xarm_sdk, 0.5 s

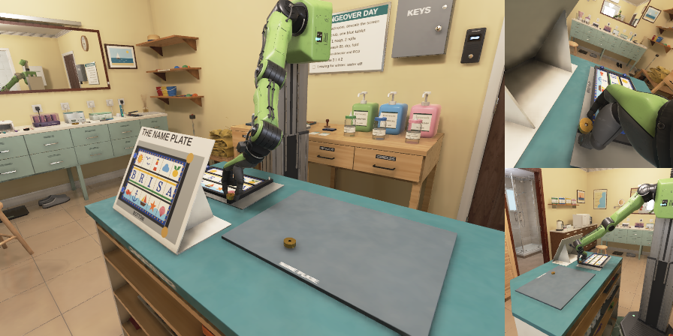R 333 -586 34, 5 -24 -97, -99 -12 -2, 22, tips 15 20 124, 15 72 125, 7 43 71, -10 40 63. Base. Camera 1005 -929 367, -80 51 -32, 54 84 -3
arm.set_servo_cartesian([332.9, -586.2, 34.3, -178.8, -14.0, -83.3])
arm.set_gripper_position(198)
arm.move_thumb(14.7, 20.3, 124.3)
arm.move_index(15.4, 72.1, 125.1)
arm.move_middle(6.6, 43.2, 70.8)
arm.move_ring(-9.7, 40.0, 63.4)
base.move(0.0, 0.0, 0.0)

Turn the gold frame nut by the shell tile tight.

arm.set_servo_cartesian([334.6, -588.1, 33.7, -180.4, 2.8, -56.2])
arm.set_gripper_position(192)
arm.move_thumb(14.8, 21.6, 124.0)
arm.move_index(15.4, 72.3, 125.0)
arm.move_middle(6.6, 43.2, 73.8)
arm.move_ring(-9.7, 40.7, 65.9)
base.move(0.0, -0.1, 0.0)
